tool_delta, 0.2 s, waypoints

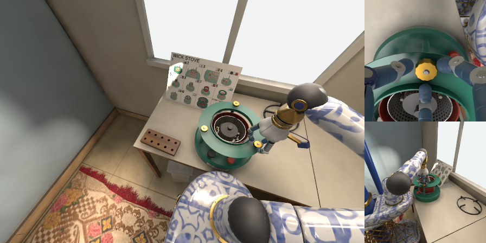R 301 499 234, 0 100 0, -96 0 -28, 35, tips 0 -25 146, 22 12 147, -22 13 147. Base. Camera 1513, 0 83 56, 100 1 0

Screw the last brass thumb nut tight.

R500500504500500446500t500500500i499500500m500500500 B500500500
